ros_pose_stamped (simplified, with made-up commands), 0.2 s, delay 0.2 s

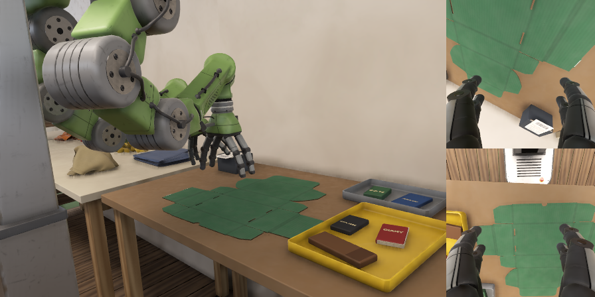R 379 -87 171, 0 0 -100, 0 100 0, 126, tips 18 -74 147, 18 74 147, -18 74 147, -18 -74 147. L 568 172 141, 36 -18 -92, -29 91 -29, 126, tips 18 74 147, 18 -74 147, -18 -74 147, -18 74 147. Base. Camera -270 -733 406, 69 70 -20, 70 -71 -7
right_pose: {position: {x: 0.3789, y: -0.0869, z: 0.1713}, orientation: {x: 0.000, y: -1.000, z: 0.000, w: 0.001}}
right_gripper: {position: 0.1261}
right_thumb: {thumb_x: 0.0184, thumb_y: -0.0738, thumb_z: 0.1467}
right_index: {index_x: 0.0184, index_y: 0.0736, index_z: 0.1467}
right_middle: {middle_x: -0.0184, middle_y: 0.0736, middle_z: 0.1467}
right_ring: {ring_x: -0.0184, ring_y: -0.0737, ring_z: 0.1467}
left_pose: {position: {x: 0.5682, y: 0.1718, z: 0.1408}, orientation: {x: -0.170, y: 0.964, z: -0.121, w: 0.165}}
left_gripper: {position: 0.1261}
left_thumb: {thumb_x: 0.0184, thumb_y: 0.0740, thumb_z: 0.1466}
left_index: {index_x: 0.0184, index_y: -0.0741, index_z: 0.1465}
left_middle: {middle_x: -0.0184, middle_y: -0.0741, middle_z: 0.1465}
left_ring: {ring_x: -0.0184, ring_y: 0.0741, ring_z: 0.1465}
base: {forward: 0.0000, left: 0.0000, turn_left: 0.000}

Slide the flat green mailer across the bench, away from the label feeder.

right_pose: {position: {x: 0.3790, y: -0.0869, z: 0.1712}, orientation: {x: 0.000, y: -1.000, z: 0.000, w: 0.001}}
left_pose: {position: {x: 0.5869, y: 0.1665, z: 0.1460}, orientation: {x: -0.030, y: 0.973, z: -0.103, w: 0.203}}
